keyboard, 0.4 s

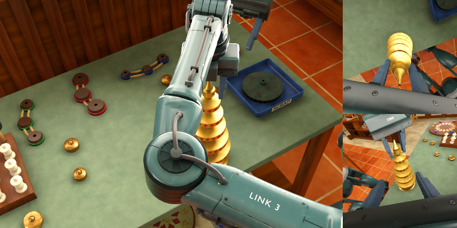R 113 605 719, -37 50 -78, -90 0 43, 70. L 49 635 587, 0 100 0, 99 0 -11, 42. Base. Camera 891, -4 77 64, 100 5 0

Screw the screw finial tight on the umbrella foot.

L> r31 z27
